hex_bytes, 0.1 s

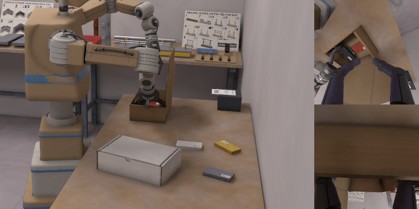R -3 753 2025, 8 82 57, -99 1 14, 106, tips 0 -62 146, 0 61 147. L 12 628 2214, 13 91 -40, 64 23 73, 30, tips 0 24 146, 0 -23 147. Base. Camera 786, 1 34 94, 100 -3 0

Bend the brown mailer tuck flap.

8087F77FB80080080028C800800800800800800800800800800800800C26800800800800800800800800800
